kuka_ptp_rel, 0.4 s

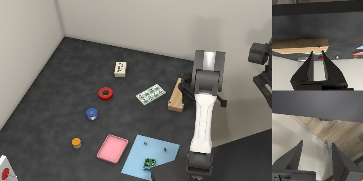R joints 44 12 108 66 88 43, 224 -95 910, -10 -5 -99, 0 100 -5, 75. L joints 30 28 109 36 135 82, 429 189 828, 42 57 -70, -81 58 -2, 23. Camera -657 665 2192, 65 -17 -74, -32 -95 -7

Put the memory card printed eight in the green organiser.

L: PTP_REL {A1 0.03, A2 0.50, A3 0.07, A4 -0.07, A5 -0.10, A6 1.31}
